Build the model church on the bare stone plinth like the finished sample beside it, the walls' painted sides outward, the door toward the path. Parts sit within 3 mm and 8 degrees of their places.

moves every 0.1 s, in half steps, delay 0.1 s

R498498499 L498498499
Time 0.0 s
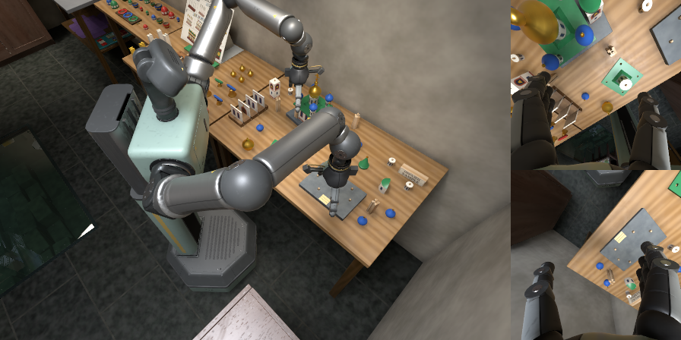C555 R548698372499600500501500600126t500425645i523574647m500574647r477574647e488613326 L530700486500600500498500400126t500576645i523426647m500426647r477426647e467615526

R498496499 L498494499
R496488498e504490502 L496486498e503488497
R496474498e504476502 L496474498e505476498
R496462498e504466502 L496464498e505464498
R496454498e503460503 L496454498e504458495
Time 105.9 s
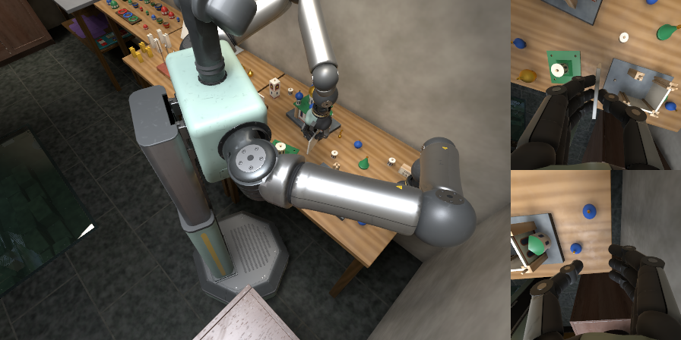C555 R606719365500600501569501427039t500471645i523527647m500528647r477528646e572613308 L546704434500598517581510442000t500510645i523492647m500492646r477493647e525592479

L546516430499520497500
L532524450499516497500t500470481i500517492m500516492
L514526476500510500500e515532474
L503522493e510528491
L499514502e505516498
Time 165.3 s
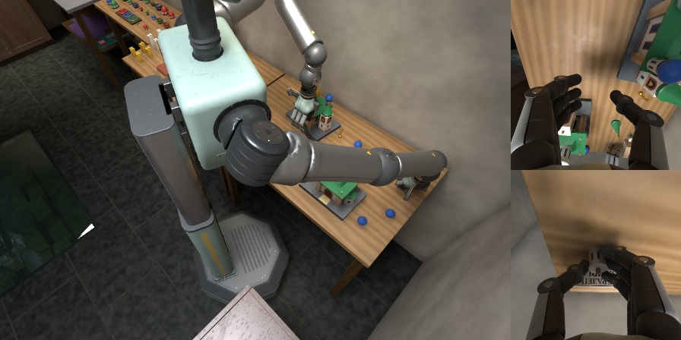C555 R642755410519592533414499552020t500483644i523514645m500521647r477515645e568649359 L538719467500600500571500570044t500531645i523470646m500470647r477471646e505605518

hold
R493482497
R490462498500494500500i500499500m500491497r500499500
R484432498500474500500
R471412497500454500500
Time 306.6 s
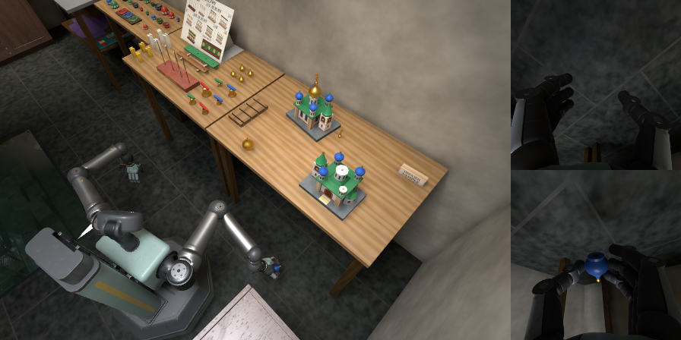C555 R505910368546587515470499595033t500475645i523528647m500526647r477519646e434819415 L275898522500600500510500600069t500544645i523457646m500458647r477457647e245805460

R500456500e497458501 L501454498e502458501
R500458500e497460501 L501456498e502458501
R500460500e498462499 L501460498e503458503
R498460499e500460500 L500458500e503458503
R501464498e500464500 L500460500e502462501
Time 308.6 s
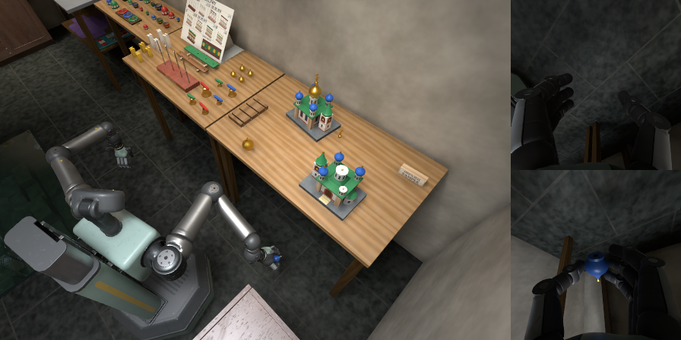C555 R505867368546588516470499595033t500475645i523528647m500526647r477519646e435775415 L276855522500600500510500600069t500544645i523457646m500458647r477457647e245761460

R501456498e498458499 L500454500e503456503
R501456498e500456500 L501452498e503454503
R501454498e499454502 L501452498e504454502
R500458500e497458501 L501456498e504458502
R500462500e497462501 L500458500e503462503
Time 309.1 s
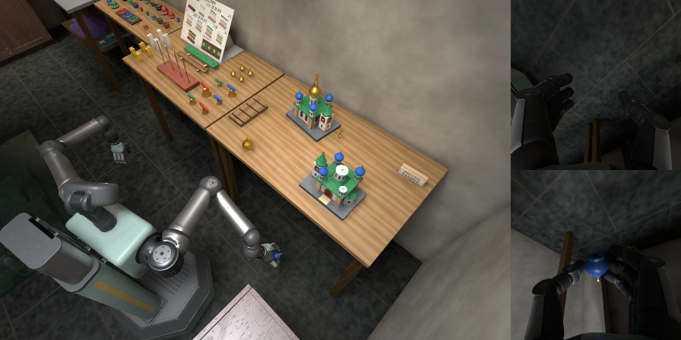C555 R505855368546588515470499595033t500475645i523528647m500526647r477519646e435763415 L275843522500600500510500600069t500544645i523457646m500458647r477457647e245750460

R500462500e497462501 L500458500e503460503
R499460497e497462501 L499460497e503458503
R499456497e497458501 L501456498e504456502
R501456498e500458500 L501454498e501456503
R501460498e500460500 L501456498e503460503
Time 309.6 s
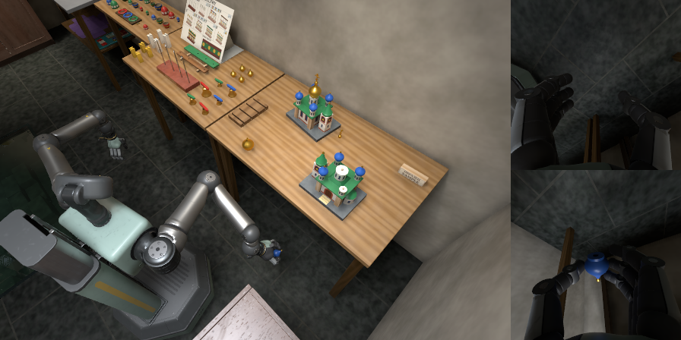C555 R505844368546588516470499595033t500475645i523528647m500526647r477519646e434753415 L275832522500600500510500600069t500544645i523457646m500458647r477457647e245738460

R501466498e497464501 L501462498e503460503
R501472498e496470500 L501470498e505460504
R501478498e497478501 L501476498e505470504
R501486498 L499484497e505486504
R500492500 L501490498e500494500
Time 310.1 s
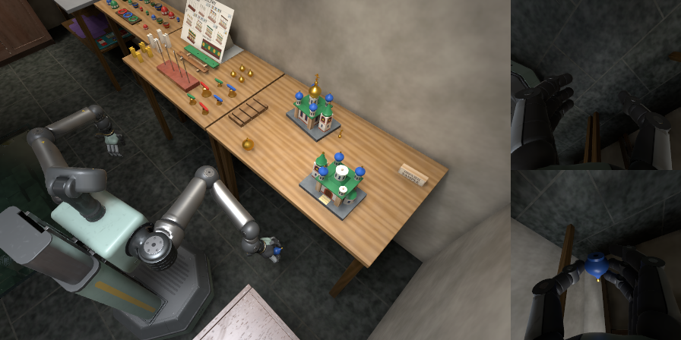C555 R505837368546588516470499595033t500475645i523528647m500526647r477519646e434744415 L275825522500600500510500600069t500544645i523457646m500458647r477457647e245728460

hold
hold
hold
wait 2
R501494498 L499492497
R501488498e500488500 L499486497e503488503
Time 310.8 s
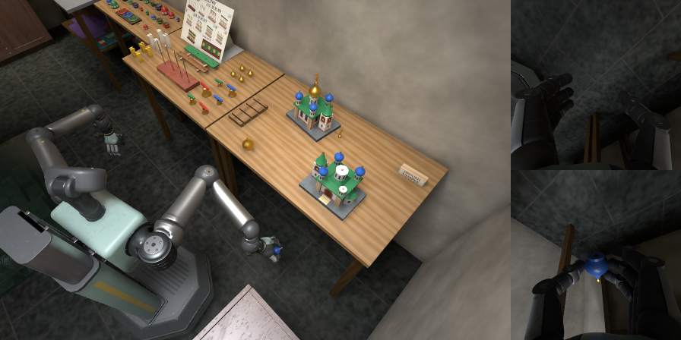C555 R505836369546588516470499595033t500475645i523528647m500526647r477519646e434743415 L276824522500600500510500600069t500544645i523457646m500458647r477457647e245728460

R499480497e498480499 L501478498e505478504
R499474497e497474501 L501472498e505470504
R501468498e497470501 L501466498e503466503
R501462498e497464501 L500458500e503462503
R501456498e497458501 L499454497e503456503
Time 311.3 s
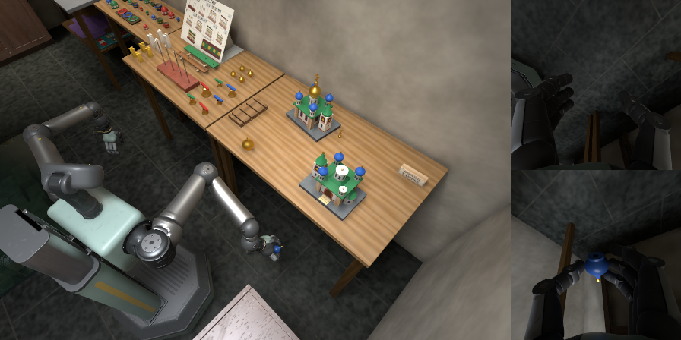C555 R505830369546588516470499595033t500475645i523528647m500526647r477519646e434737415 L276818522500600500510500600069t500544645i523457646m500458647r477457647e245722460

R501448498e500450500 L501446498e504452502
R501446498e500450500 L501444498e502456501
R501450498e499454502 L501448498e502458501
R501460498e497462501 L499458497e503462503
R499460497e497460501 L501458498e503460503
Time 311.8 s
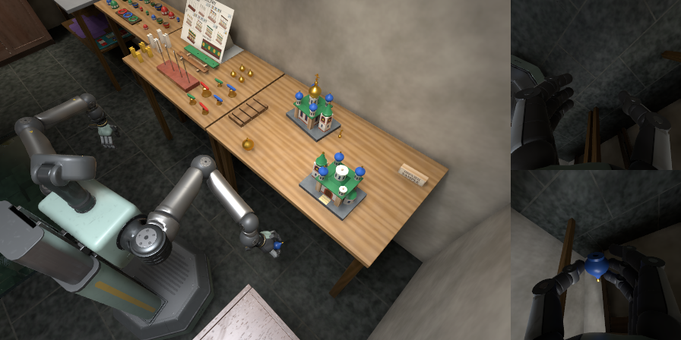C555 R505818368546587515470499595033t500475645i523528647m500526647r477519646e435724415 L275806522500600500510500600069t500544645i523457646m500458647r477457647e245710459

R498458499e497458501 L501456498e503456503
R501460498e497460501 L501458498e503458503
R501460498e497460501 L501458498e503458503
R501452498e499454502 L501450498e503454503
R499460497e497460501 L501456498e503458503
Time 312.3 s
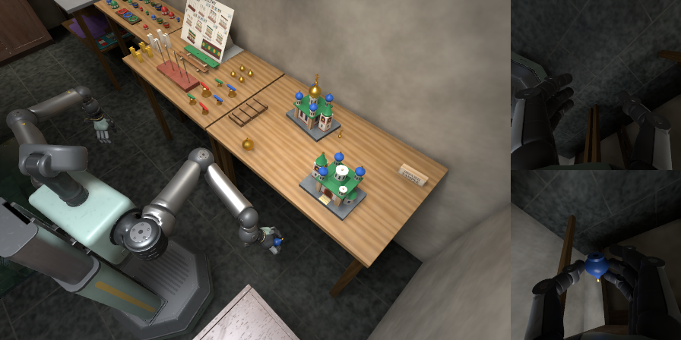C555 R505807368546588515470499595033t500475645i523528647m500526647r477519646e435713415 L275795522500600500510500600069t500544645i523457646m500458647r477457647e245699460

R501460498e497460501 L499458497e503458503
R501456498e497458501 L499456497e503454503
R501452498e497454501 L501450498e503452503
R499454497e497454501 L502450496e503454503
R501454498e497454501 L501450498e503454503
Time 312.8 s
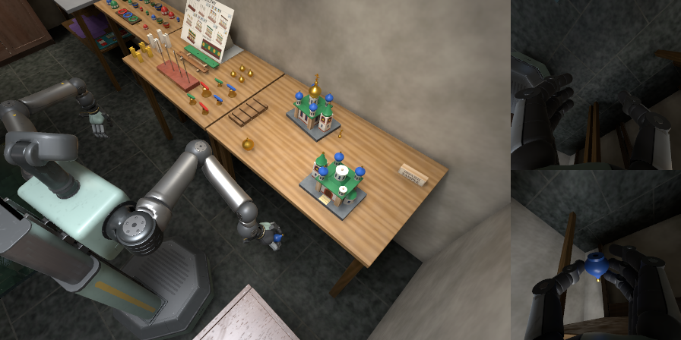C555 R505794369546588516470499595033t500475645i523528647m500526647r477519646e435701415 L275782522500600500510500600069t500544645i523457646m500458647r477457647e245687460

R501452498e499454502 L501450498e503454503
R501460498e497462501 L501458498e505460504
R501462498e497462501 L501460498e505460504
R501458498e497458501 L499458497e503458503
R501456498e497456501 L502454496e503456503
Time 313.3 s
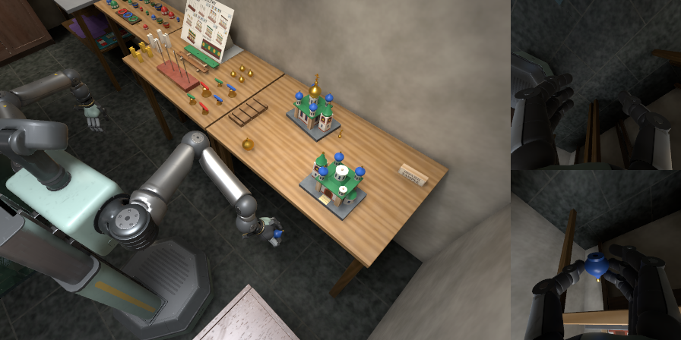C555 R505782369546588515470499595033t500475645i523528647m500526647r477519646e435689415 L275770522500600500510500600069t500544645i523457646m500458647r477457647e245675460

R500454496e497456501 L502452496e503454503
R500456496e497456501 L499452497e505454504
R501456498e497456501 L499454497e505454504
R501454498e497456501 L501452498e505454504
R501452498e497456501 L501452498e505454504
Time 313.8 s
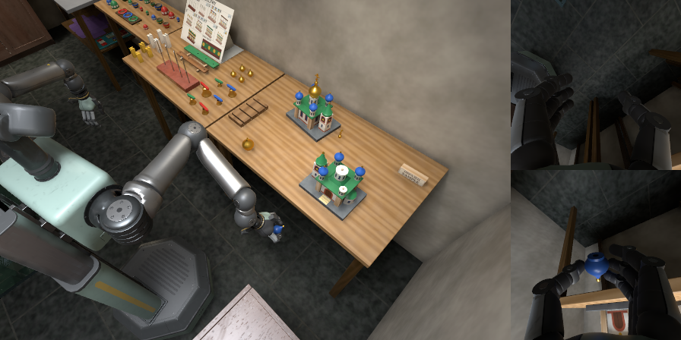C555 R505771368546588515470499595033t500475645i523528647m500526647r477519646e435677415 L275759522500600500510500600069t500544645i523457646m500458647r477457647e244663459

R501456498e497456501 L501454498e503454503
R501458498e497458501 L502456496e505456504
R499458497e497458501 L502456496e503456503
R500458496e497458501 L501454498e503458503
R501456498e497456501 L499452497e503454503
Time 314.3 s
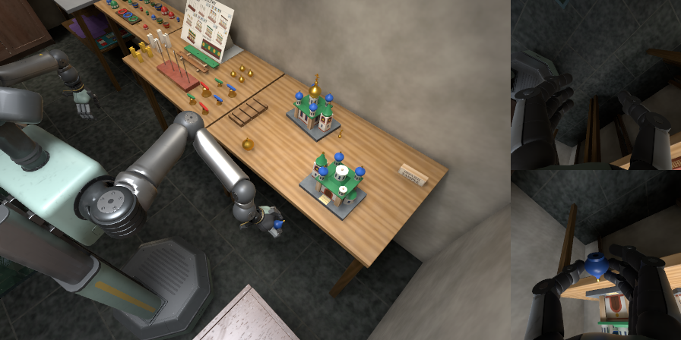C555 R505758369546588515470499595033t500475645i523528647m500526647r477519646e435665415 L275746522500600500510500600069t500544645i523457646m500458647r477457647e245651459

R501454498e497456501 L499452497e505454504
R501458498e497460501 L502456496e505458504
R502464496e497464501 L502462496e505462504
R502470496e497468501 L501468498e507460505
R499478497e496476500 L501476498e507466505
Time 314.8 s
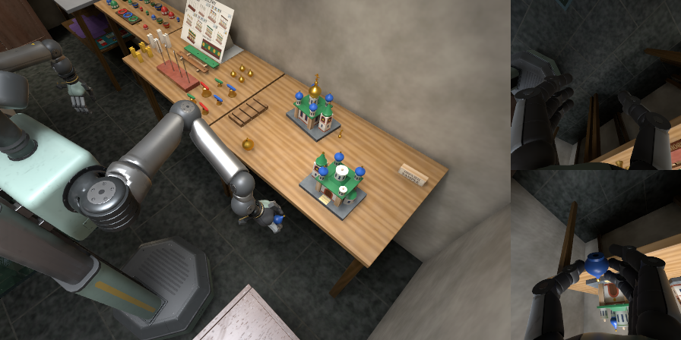C555 R505747369546588516470499595033t500475645i523528647m500526647r477519646e435654415 L275735522500600500510500600069t500544645i523457646m500458647r477457647e245640459

R499486497e496486500 L499484497e505482504
L499490497e505494504
R502496496 Le505498504
hold
L502494496
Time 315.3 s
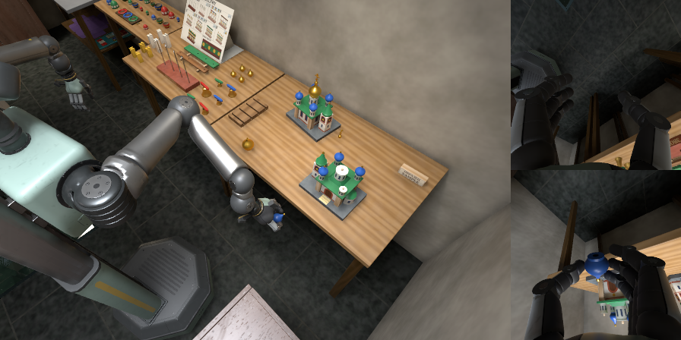C555 R505744369546588516470499595033t500475645i523528647m500526647r477519646e434650415 L275732522500600500510500600069t500544645i523457646m500458647r477457647e245635460

R501498498
hold
R502492496502498494500
R503484497508494486500
R508474497510492480500
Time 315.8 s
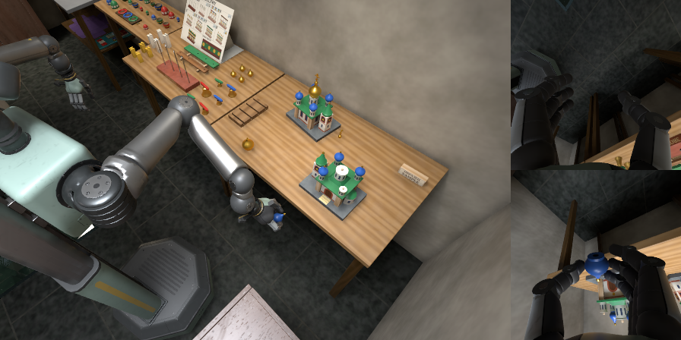C555 R505743369547587516469499595033t500475645i523528647m500526647r477519646e434650415 L275732522500600500510500600069t500544645i523457646m500458647r477457647e245635460

R513464495510492480500
R521456496510492480500
R530450500512492481500
R539448501513490479500
R543450501511490479500e552480474
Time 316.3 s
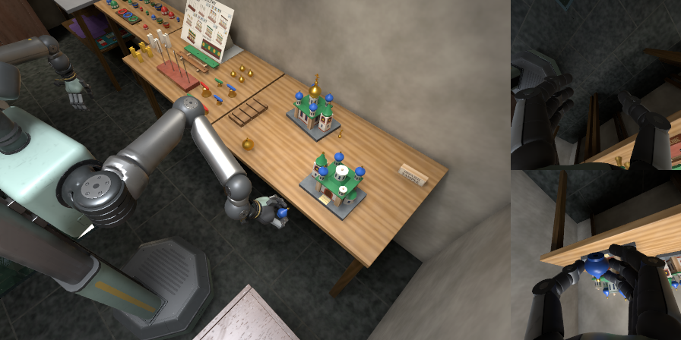C555 R510733369560575528462495592033t500475645i523528647m500526647r477519646e440649412 L275732522500600500510500600069t500544645i523457646m500458647r477457647e245635460

R549454503510492480500e548474472
R551460508512492481500e546484474
R554466510513490479500
R557470509511490479500
R558476511510492480500
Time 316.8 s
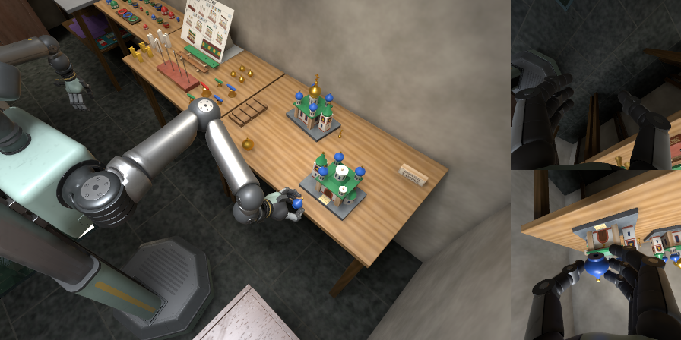C555 R522722372569560540454494589033t500475645i523528647m500526647r477519646e453646405 L275732522500600500510500600069t500544645i523457646m500458647r477457647e245636460

R557480513512492481500
R559482514513492479500
R559488514510492480500
R560494516510492480500
R561498519510492480500
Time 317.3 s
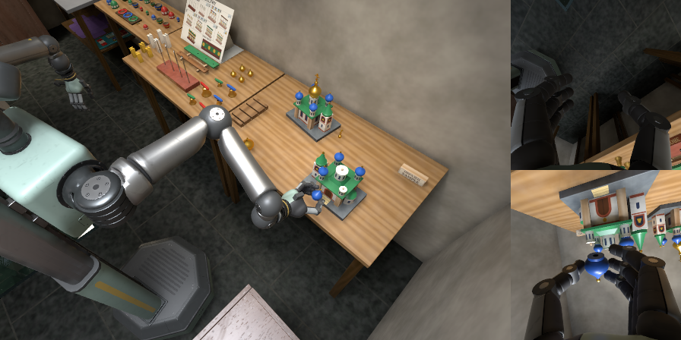C555 R539716377575542551446494584033t500475645i523528647m500526647r477519646e462646398 L275732522500600500510500600069t500544645i523457646m500458647r477457647e245636460

R561502519511492479500
R561506521511492479500
R554510520510492480500
R547512522510492480500
R538512518508494486500
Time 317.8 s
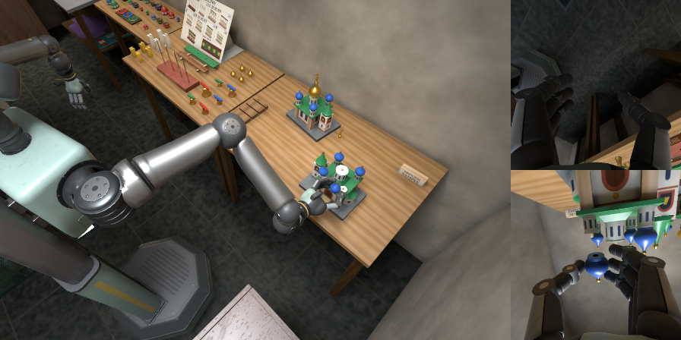C555 R557717384576520561438497578033t500475645i523528647m500526647r477519646e473643386 L275731522500600500510500600069t500544645i523457646m500458647r477457647e245636460

R531510515
R523506512
R516504509500500500500
R509504504
hold
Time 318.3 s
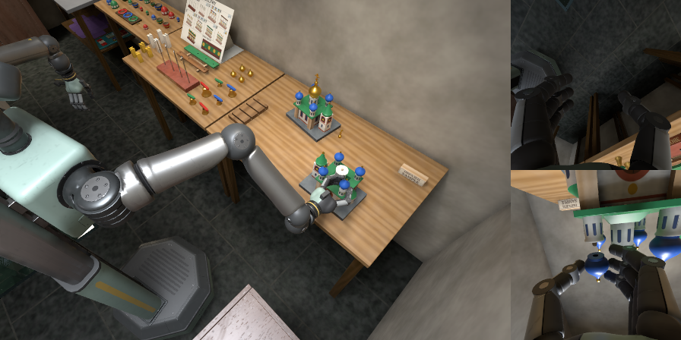C555 R565719389576512564436498577033t500475645i523528647m500526647r477519646e478644378 L275731522500600500510500600069t500544645i523457646m500458647r477457647e245636460

hold
hold
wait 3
R497498497
hold
hold
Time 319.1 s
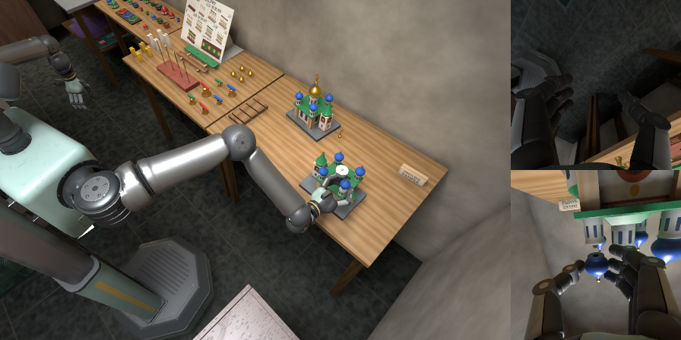C555 R566720389576512564436498576033t500475645i523528647m500526647r477519646e478644378 L275731522500600500510500600069t500544645i523457646m500458647r477457647e245636460

hold
R498502499503500497500
R498506499505500493500
R499508497
R501508498503500497500
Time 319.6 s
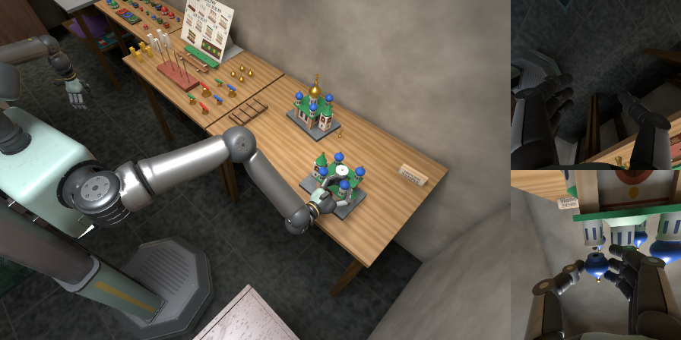C555 R565720389576509564436498576033t500475645i523528647m500526647r477519646e479646377 L275731522500600500510500600069t500544645i523457646m500458647r477457647e245636460

R501506498
R500508496500500500500
R499508497
R498506499
R498506499
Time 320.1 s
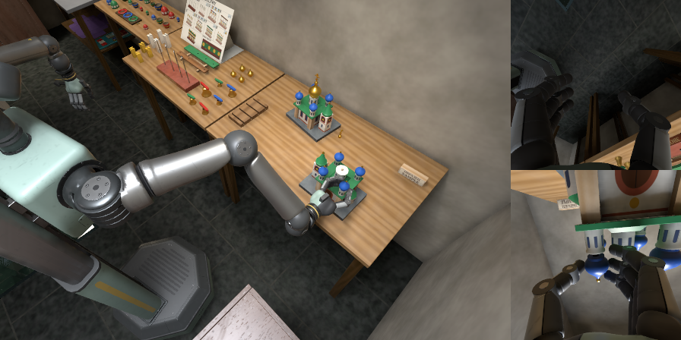C555 R566723389576508564436498576033t500475645i523528647m500526647r477519646e479648376 L275731522500600500510500600069t500544645i523457646m500458647r477457647e245636460

R499506497
R499506497
R499504497
hold
hold
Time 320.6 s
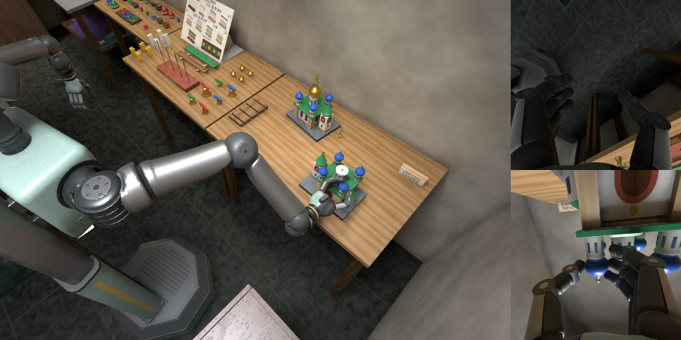C555 R565724389576508564436498576033t500475645i523528647m500526647r477519646e480649375 L275731522500600500510500600069t500544645i523457646m500458647r477457647e245636460

hold
Rt500503499i500502500m500496499
R499498497t500501500i500499500m500499500
Rt500499500i500501500m500501500r500501500
Rt500499500
Rt500498500i500502500m500501500r500502500
Ri500502500m500501500r500502500
Rt500494500i500505500m500505500r500506500
Rt500493500i500506500m500506500r500511501
Ri500504500m500504500
hold
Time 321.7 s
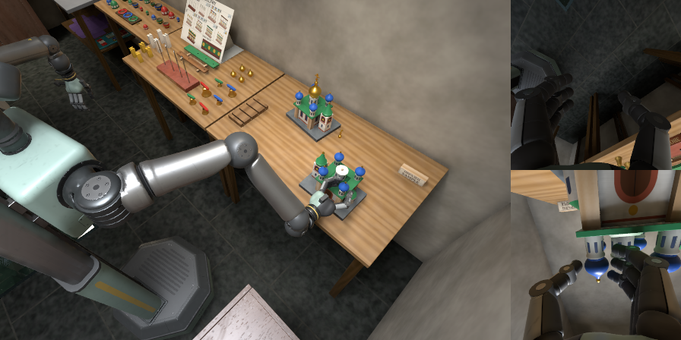C555 R565724389576508564436498576045t500469645i523533647m500532647r477527646e480649375 L275731522500600500510500600069t500544645i523457646m500458647r477457647e245636460

Ri500499500
Rt500496500i500502500m500503499r500505500 L503496493498506499500
Rt500494500i500504500m500506499r500507500 L509494484497514497500
Rm500505500 L514492476497518497500
L518492468497518497500
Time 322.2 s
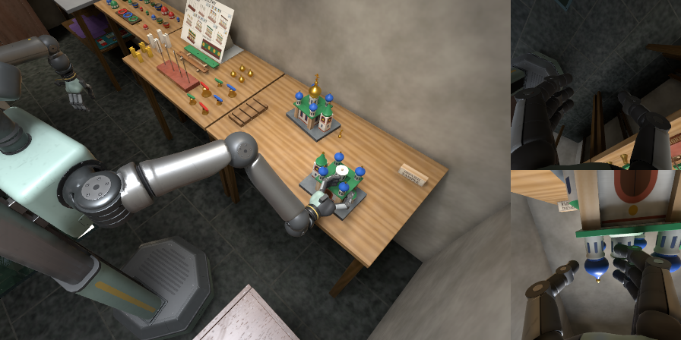C555 R565724389576508564436498576054t500464645i523536647m500536646r477535647e480649375 L277731520501600499516501599069t500544645i523457646m500458647r477457647e244636459

R494498493 L522492462497520497500
R488496488 L526490454495520496500
R481494483 L527490451495518496500
R474492478 L530488450495518496500
R463492474495502507500 L528490449495518496500
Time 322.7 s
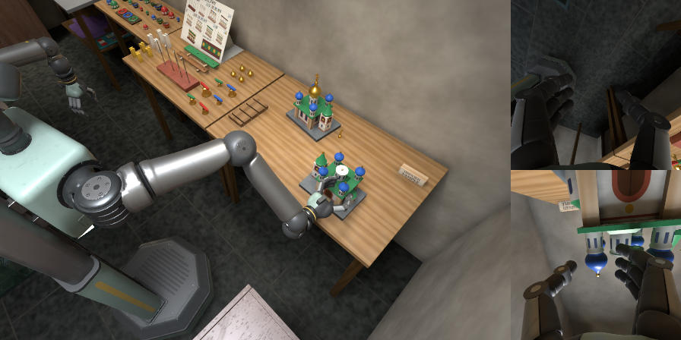C555 R562724387576508564436498576059t500461645i523538646m500538647r477538647e478650377 L284729509504600495534503594069t500544645i523457646m500458647r477457647e241637456

R455490473492504514500 L528490449495518496500
R452486474490506520500 L527490451495518496500
R452486476488508523500 L529490451496518494500
R450486479488508523500 L529490451495518496500
R449484483487508525500 L528490449495520496500
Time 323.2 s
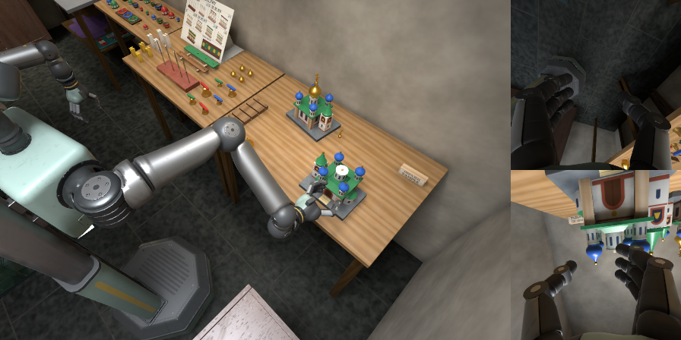C555 R552722380577524560439496579059t500461645i523538646m500538647r477538647e471648388 L291727497506599491548505588069t500544645i523457646m500458647r477457647e238638453

R449486487486508524500 L528490449495520496500
R447486491486510524500e458462543 L530490450495518496500
R446486495487510525500e457456541 L530488450495518496500e502490505
R446484499487508525500 L530488450495518496500
R449484503487508525500 L530488450495518496500
